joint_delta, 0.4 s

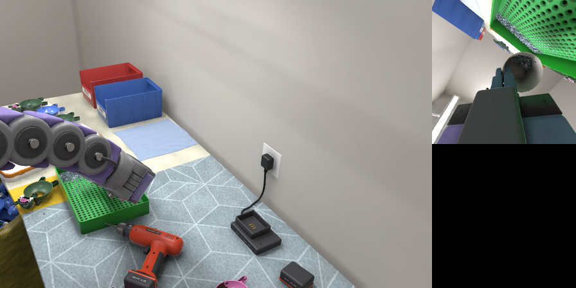R joints -56 34 28 11 99 25 -4, 652 414 124, 27 93 -25, -71 2 -71, 7. Torso joints 94. Base. Camera 52 -476 797, 68 53 -51, 64 -77 4

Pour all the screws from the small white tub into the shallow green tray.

R532518485501607541474493 B500500500
